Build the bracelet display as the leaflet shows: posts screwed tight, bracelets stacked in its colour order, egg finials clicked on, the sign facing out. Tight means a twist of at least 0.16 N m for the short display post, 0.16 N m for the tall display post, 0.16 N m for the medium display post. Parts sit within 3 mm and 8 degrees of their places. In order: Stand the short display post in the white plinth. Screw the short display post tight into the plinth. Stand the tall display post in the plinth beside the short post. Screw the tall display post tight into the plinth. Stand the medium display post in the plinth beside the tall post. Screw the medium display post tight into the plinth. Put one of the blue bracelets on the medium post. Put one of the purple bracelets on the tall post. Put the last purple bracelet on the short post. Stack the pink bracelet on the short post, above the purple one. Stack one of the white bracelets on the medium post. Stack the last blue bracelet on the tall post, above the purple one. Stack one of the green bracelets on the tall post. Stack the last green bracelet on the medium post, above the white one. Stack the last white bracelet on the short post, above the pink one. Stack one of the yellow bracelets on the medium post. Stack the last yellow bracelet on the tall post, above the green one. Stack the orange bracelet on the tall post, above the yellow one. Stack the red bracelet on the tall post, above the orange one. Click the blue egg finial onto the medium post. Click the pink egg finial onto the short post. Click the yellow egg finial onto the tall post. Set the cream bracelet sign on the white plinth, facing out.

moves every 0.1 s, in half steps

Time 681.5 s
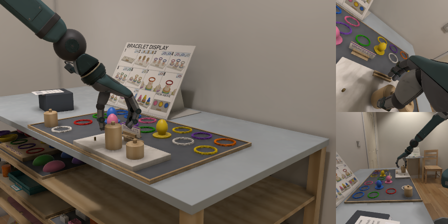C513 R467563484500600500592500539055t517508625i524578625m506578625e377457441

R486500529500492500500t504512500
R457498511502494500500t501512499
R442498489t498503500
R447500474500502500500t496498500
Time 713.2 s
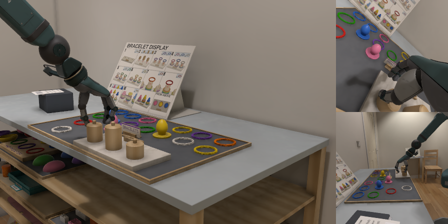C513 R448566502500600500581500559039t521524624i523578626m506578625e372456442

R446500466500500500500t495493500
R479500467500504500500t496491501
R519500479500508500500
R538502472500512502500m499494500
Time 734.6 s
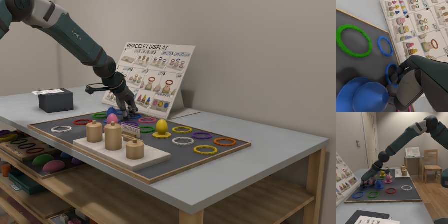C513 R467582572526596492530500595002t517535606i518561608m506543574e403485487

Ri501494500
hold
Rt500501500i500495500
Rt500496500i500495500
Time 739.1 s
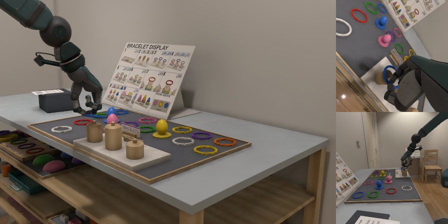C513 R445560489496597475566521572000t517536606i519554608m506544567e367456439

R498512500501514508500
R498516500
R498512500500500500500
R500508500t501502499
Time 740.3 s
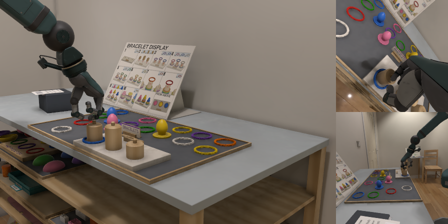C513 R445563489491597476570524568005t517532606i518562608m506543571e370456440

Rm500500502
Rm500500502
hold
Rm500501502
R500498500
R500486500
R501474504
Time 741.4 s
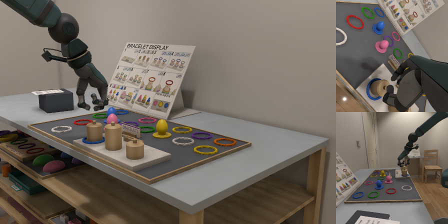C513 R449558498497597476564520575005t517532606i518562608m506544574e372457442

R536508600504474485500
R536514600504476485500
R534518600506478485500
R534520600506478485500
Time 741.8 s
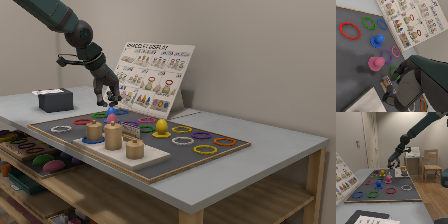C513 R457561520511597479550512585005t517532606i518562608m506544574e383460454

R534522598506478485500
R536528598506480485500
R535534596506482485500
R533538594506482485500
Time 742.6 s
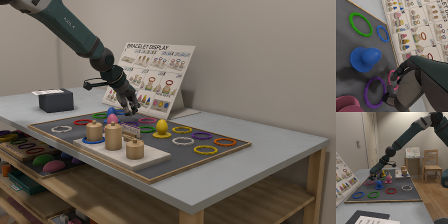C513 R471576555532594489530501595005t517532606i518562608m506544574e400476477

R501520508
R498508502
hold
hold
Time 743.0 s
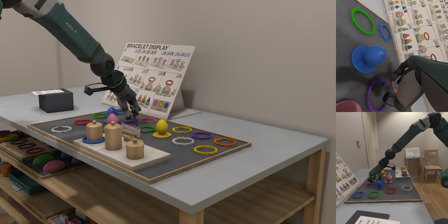C513 R472579556533594490529500596005t517532606i518562608m506544574e401477478

R500510500
R500520500
R500520500
R498514500
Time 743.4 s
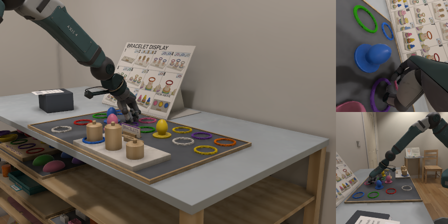C513 R472582556533594490529500596005t517532606i518562608m506544574e402479479

R498508498
hold
hold
Rt501505500i501495500
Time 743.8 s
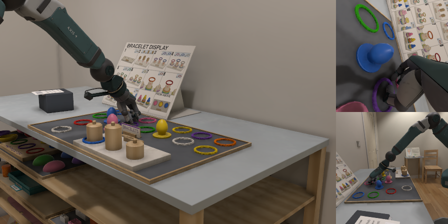C513 R471582556533594490529500596005t517532606i518562608m506544574e402479480

hold
hold
Ri500495500
Ri500495500
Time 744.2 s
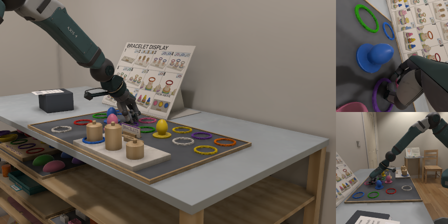C513 R471582556533594490529500596000t518537606i518557608m506544574e402479480

Ri500495500
Rt500496500i501495500
Rt500499499i501499499
Rt500502498i501498498m500500497
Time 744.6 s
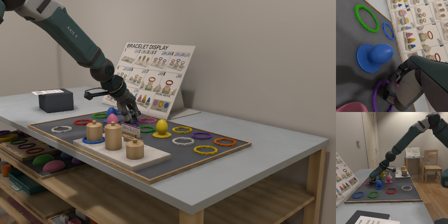C513 R471582556533594490529500596000t518535606i519554608m506544574e402479480

Rt500504498i500497498
Ri500497499m500500497
R500494500t500503499m500500497
R502486500m500500497
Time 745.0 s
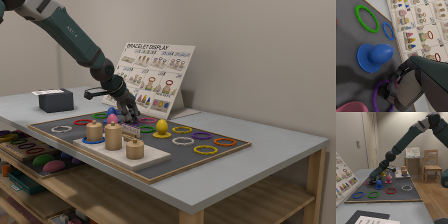C513 R471582556533594490529500596000t518536606i519554608m507544570e402479480

R502476500m500500497
R500470500t500502499i500499499m500500497
R499464496
R500456490
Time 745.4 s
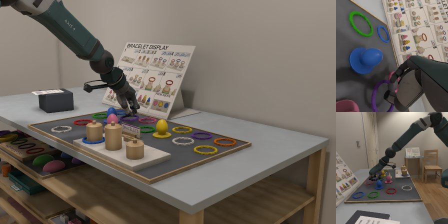C513 R471575555533594490529500596000t518536606i519554607m507544567e400476477

R500442476500504500500i500498499m500500501
R500434460500506500500
R500434435500508500500
R501440417500510500500
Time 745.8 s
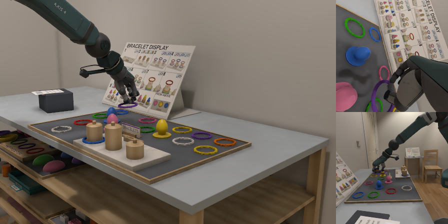C513 R471561545533594489534499594000t518536606i519554607m507544568e395469469

R499450407500514500500
R500460401500516500500
R501470394500516500500
R501476392500518500500t500503499
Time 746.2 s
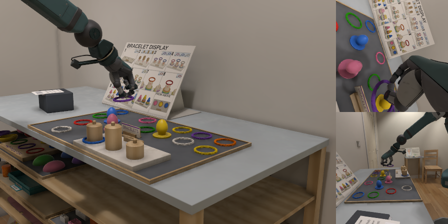C513 R471553524532594486544498590000t518536606i519554607m507544568e386461455

R503484390500518500500i500497499m500500499
R503488390500518500500m500500498
R502494388500520500500
R502498388500522500500t501504498i501496498m500501498
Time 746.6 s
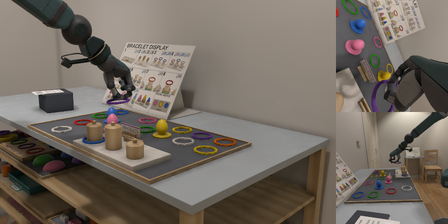C513 R470551501530594483557497582000t517536606i519554608m507544566e377457445

R504506396498520500500
R504512408498518500500
R503516433500514500500
R503518455500510500500
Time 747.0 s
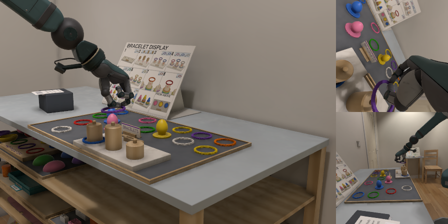C513 R470554485528594480566497575000t518536606i519553608m507545565e372456440

R504512475i500497499
Rt500503499i500498499m500499501
R501500496498500500500m500499502
hold
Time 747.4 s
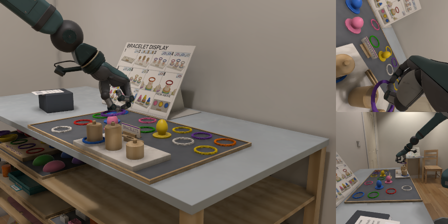C513 R471555483528594479567497574000t518536606i519553608m507544566e372456440

Rm500500502
R502506500503506504500
R502512498505510507500
R502514498507512509500
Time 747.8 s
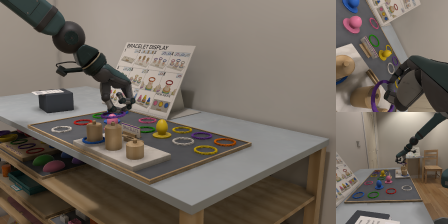C513 R471556483523595480570498571000t518536606i519554608m507544567e373457440

R502514498507512507500
R502514500
R500516500500502502500
R500514500
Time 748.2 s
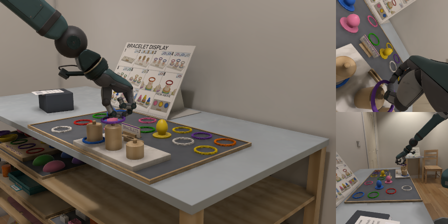C513 R471560482519596481573498568000t518536606i519554608m507544568e376457441

R500510500t500502499
Rt500501500i500499500
Rt500499500i500501500
Rt500496500i500504500
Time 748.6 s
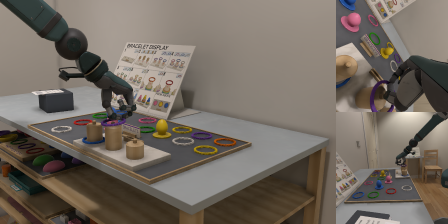C513 R471561482520596481573498568000t518536607i519554608m507544568e377457442

Rt500494500i499506500
Rt500497500i499507500m500500502
Rt500499500m500500505
hold
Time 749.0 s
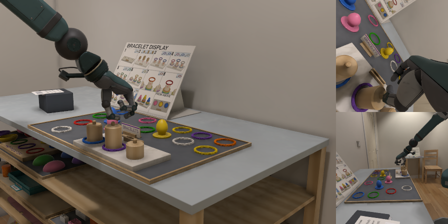C513 R471560483520596481573498568005t517532606i518561608m507544571e377457442

Rm500499503
Rm499500502
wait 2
R500486500m500500501
R502474502502502500500
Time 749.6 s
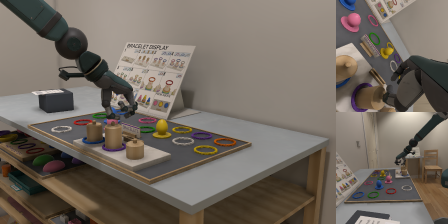C513 R471559483519596481573498568006t517532606i518562608m506543573e376457442

R516478512506506501500
R534492523509512505500
R554506534513518508500
R565514540520524509500
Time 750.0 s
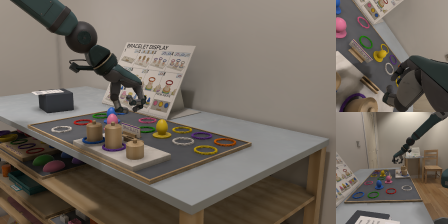C513 R478557487515598487579496561006t517532606i518562608m506543574e381458444

R568520544520526509500
R568524544520524509500
R568526544521524507500
R568528544521526507500
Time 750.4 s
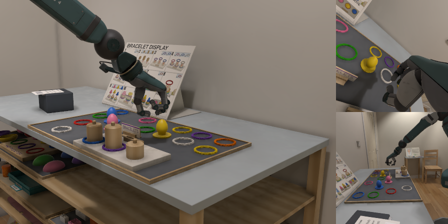C513 R492562497506600499589495545006t517532606i518562608m506543574e396464451

R570530544522526509500
R570532544522526509500
R568536544521526507500
R568538544521526507500
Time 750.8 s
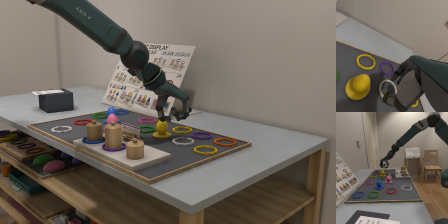C513 R506569508500599514597497526006t517532606i518562608m506543574e411473458

R563540541519524507500
R556540534517520505500
R538534524513514504500
R523528515509508503500
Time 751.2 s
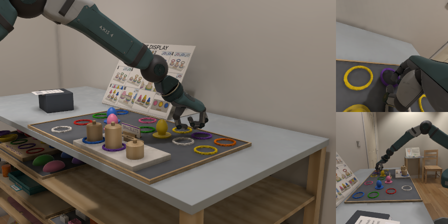C513 R518577516497597525599500511006t517532606i518562608m506543574e421484463

R511514506504504499500
hold
hold
R500500500
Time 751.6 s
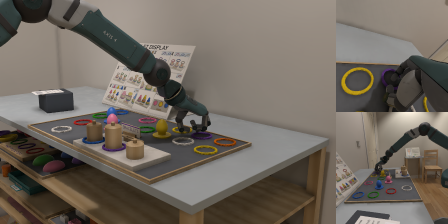C513 R519579517498596527600500509006t517532606i518562608m506543574e422486464

R500502500
R500510500
R500520500
R500522500
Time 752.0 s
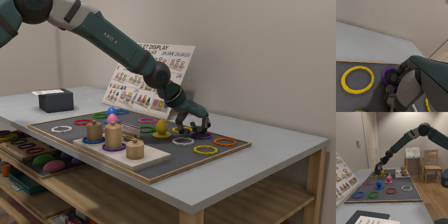C513 R519581517498596527600500509006t517532606i518562608m506543574e423487464

R500516500
hold
hold
R500502500t500505500i500495500
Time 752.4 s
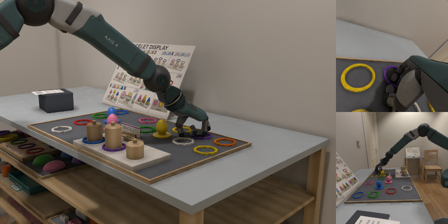C513 R519583517498596527600500509005t517532606i518562608m506543574e424488464

hold
Ri501495500
Ri501494500
hold
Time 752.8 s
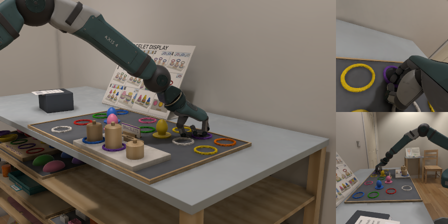C513 R519583517498596527600500509000t518537606i519556608m506543574e424488464

Rt500501500i500494499
Rt500498499i500498498
Rt501501498i501497497m500500498
Ri501498498m500500497
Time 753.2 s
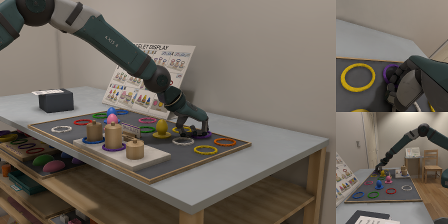C513 R519583517498596527600500509000t518536605i519554607m506543573e424488464

R498494500t500503499i500497499m500500497
R500484500t500502500i500498500m500500497
R500476500t500501500i500499500m500500497
R499472496m500500497
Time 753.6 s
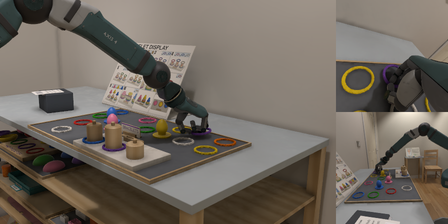C513 R519580517498596527600500509000t518536606i519554608m506543569e423487464

R490472487500502502500t500502499i500498499
R478472475
R463470459499504504500
R453468445499508506500
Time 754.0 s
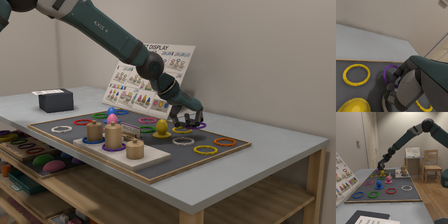C513 R513573510497596527600502506000t518537606i519554608m506543568e418480460

R445468432499510506500
R437468425499510506500
R433468422499512506500
R433470420499512508500i500497499
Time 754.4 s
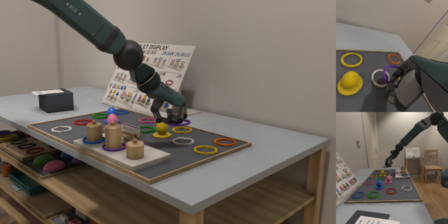C513 R500567494495596528600505498000t518537606i519553608m506543568e406469452

R433474420499512508500t500503499m500501499
R432476418499514508500m500501498
R432478418499514508500i501496498
R433480420499516508500t501504499m500500498
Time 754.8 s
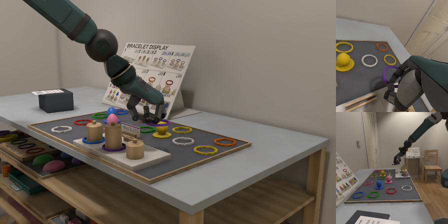C513 R485562477494596528599510487000t518537606i519553608m506544566e391461444

R437486423499516508500
R444492430499514506500
R459502448499510504500
R474510466499506504500
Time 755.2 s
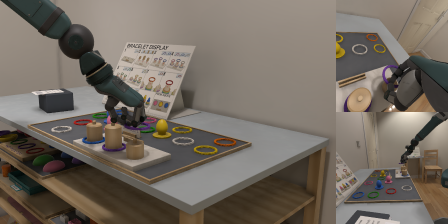C513 R474561464493595529597513478000t518537606i519553608m506544565e378457439

R489510482499504504500t500503498i500497498
Rt500502499m500500501
Rm500500502
hold
Rm500500502
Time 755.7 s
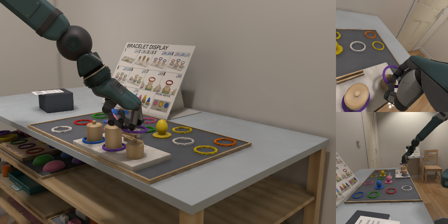C513 R473561463492595529596515477000t518537606i519553608m506544566e378457439

hold
R500502500502504500500
R500506502507510503500
R500508502509514505500
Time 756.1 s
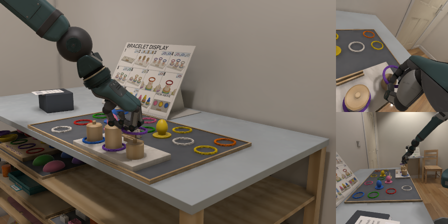C513 R473562463492595532595517473000t518537606i519553608m506544567e378457439

R500510502509516507500
R500512502507514505500
R500516502
R500516500
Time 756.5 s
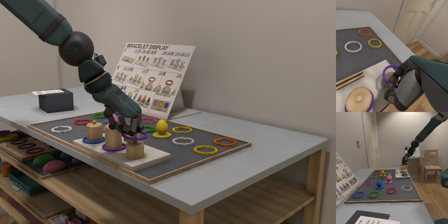C513 R473565464492593536592521467000t518537606i519553608m506544567e380458439

R500510500
R500506500t500501499i500499499
Rt500499500i500499500
Rt500498500i500502500
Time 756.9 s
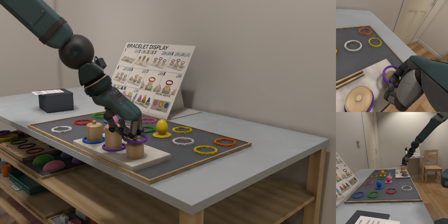C513 R473566464492593536592521467000t518536606i519553609m506544567e381458439

R500498500500500500500t500496500i499505500
Rt500494501i499509499m500500502
R500500500t500497500
Rm500501503
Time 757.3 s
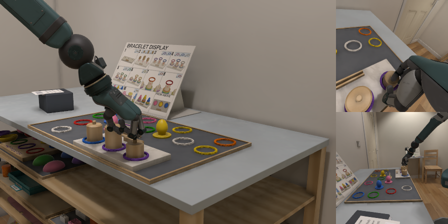C513 R473566464492593536592521467006t517531606i518562608m506544569e381458439

Ri500501500m500500502
Rm500500502
Rm500500502
Rm500500502
Rm500500502
Rm500500502
R500492500
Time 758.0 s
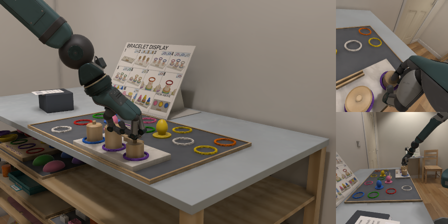C513 R473566464492593536592521467006t517532606i518562608m506544573e381458439

R500480500m500500501
R500472510498496500500
R502474526498488498500
R504484548495480497500
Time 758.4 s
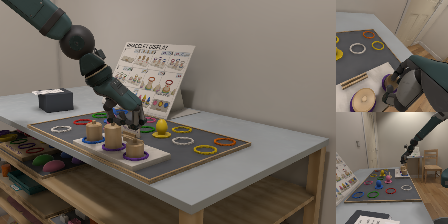C513 R474561468491594534594519472006t517532606i518562608m506544574e379457439

R505494568493472497500
R505500582493468495500
R506504586493468495500
R504508588493468495500
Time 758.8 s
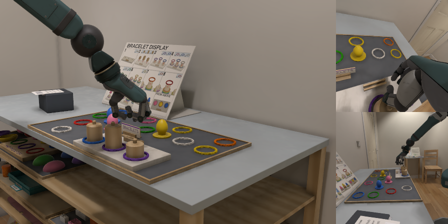C513 R475561484487596526599516494006t517532606i518562608m506544574e383458443

R504510590495466493500
R503510593495466493500
R503512593495468493500
R503514595495468493500
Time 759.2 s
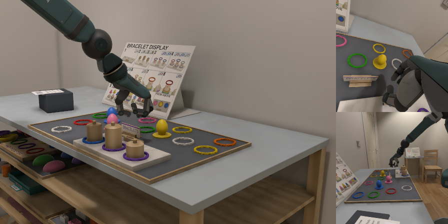C513 R476564502486597518598511518006t517532606i518562608m506544574e389461449

R503514597495468493500
R503516597494468491500
R502518599494468491500
R502520601494468491500
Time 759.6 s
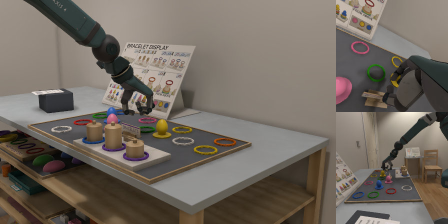C513 R477567523489599509591507541006t517532606i518562608m506544574e396466458

R502522603494468491500
R502524603494468489500
R502526603496468488500
R502528599496472488500
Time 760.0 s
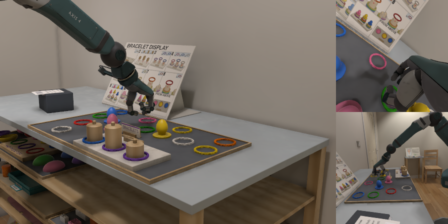C513 R478573544495600503579503561006t517532606i518562608m506544574e403473470

R502530591496474490500
R501528571497480492500
R500526549499486494500
R498518527
